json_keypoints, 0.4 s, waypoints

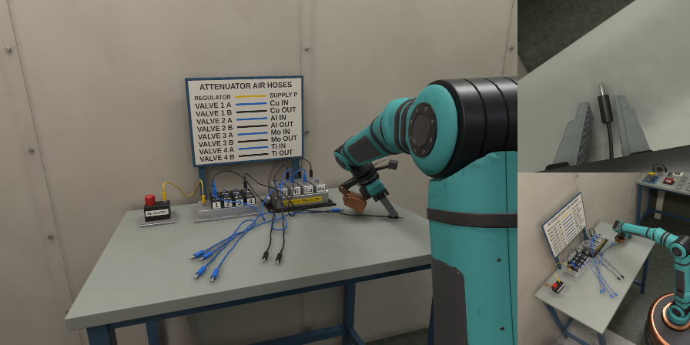R 642 -337 26, -26 -52 -82, -89 46 0, 24. Camera -80 308 380, 93 -27 -24, -29 -96 -4
{"arm": {"points": [674.0, -274.8, 123.7, 661.9, -346.6, 25.8, 622.9, -326.7, 25.8]}}

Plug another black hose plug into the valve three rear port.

{"arm": {"points": [673.4, -274.7, 114.3, 658.5, -345.6, 16.8, 624.9, -328.2, 16.6]}}
